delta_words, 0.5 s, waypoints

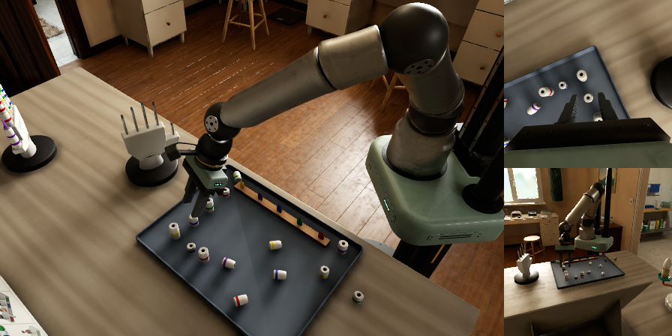R -131 669 545, -35 91 -21, -52 0 86, 38. Base. Camera 743, 0 71 70, 100 -1 0

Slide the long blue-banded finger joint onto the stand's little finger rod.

R left 3 down 2 near 2 cw 4 tipleft 1 B500500500
